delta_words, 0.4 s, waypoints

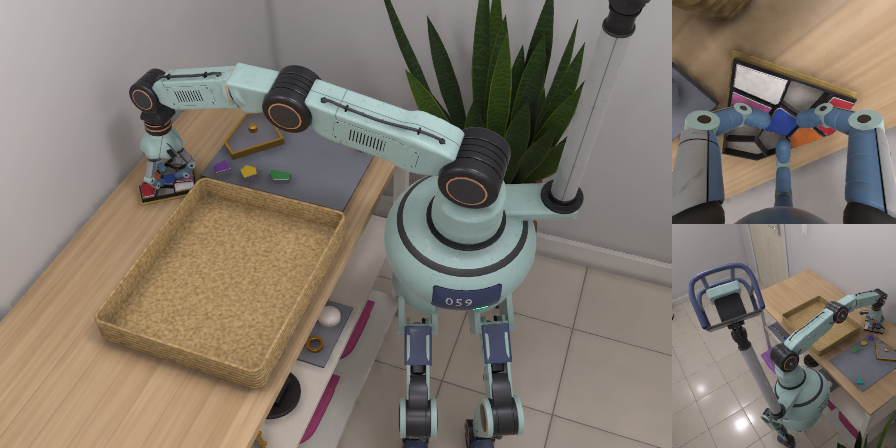R -450 1221 1392, -6 100 -1, -100 -6 -6, 34, tips 0 -25 132, 21 11 132, -23 12 133. Base. Camera 1241, -3 71 71, 100 4 0

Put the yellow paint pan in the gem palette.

R up 5 open 7t500495500i505504500m496503500 B500500500
